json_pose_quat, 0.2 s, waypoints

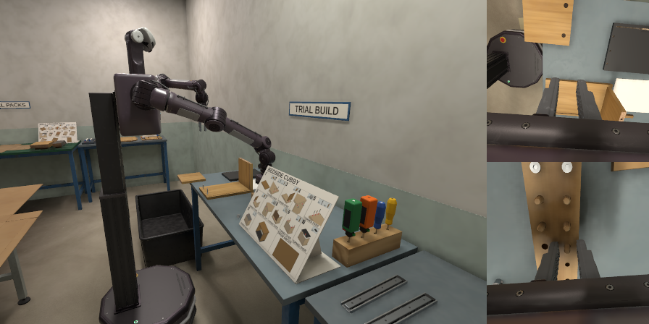R 620 -273 60, 0 -1 -100, 100 0 0, 22. L 444 293 363, -1 0 -100, 100 0 -1, 22. Base. Camera -2 -1345 556, 40 88 -24, 91 -41 0
{"right": {"position": [0.620, -0.273, 0.060], "rotation": [0.001, 0.708, 0.706, -0.003], "gripper": 0.022}, "left": {"position": [0.444, 0.293, 0.363], "rotation": [0.003, -0.707, -0.707, 0.001], "gripper": 0.022}, "base": [0.000, 0.000, 0.000]}

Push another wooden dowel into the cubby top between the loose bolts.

{"right": {"position": [0.620, -0.273, 0.059], "gripper": 0.000}, "left": {"position": [0.445, 0.292, 0.363]}}
